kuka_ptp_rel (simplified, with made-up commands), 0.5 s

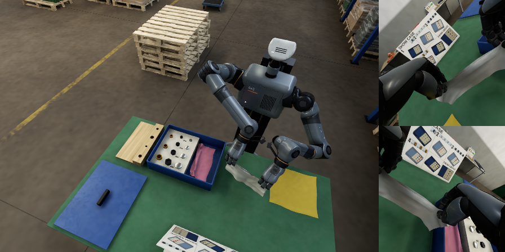R joints 117 40 -106 103 -103 66 -78, 512 21 1024, 0 -1 -100, 98 -18 0, 0, tips 17 41 121, 24 57 123, 6 58 124, -13 55 121. L joints 22 45 -19 128 37 -90 36, 544 193 1024, -1 0 -100, -98 19 1, 0, tips 17 -40 122, 24 -57 124, 6 -56 124, -13 -52 121. Torso joints 683. Base. Camera 1148 80 1985, -58 -31 -76, -51 86 3

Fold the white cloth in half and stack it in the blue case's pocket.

R: PTP_REL {A1 1.85, A2 -2.46, A3 -0.15, A4 -4.98, A5 5.47, A6 5.93, A7 5.05}
L: PTP_REL {A1 8.85, A2 -1.08, A3 -0.50, A4 -10.03, A5 8.98, A6 3.45, A7 -12.07}
L: GRIP(0.5)
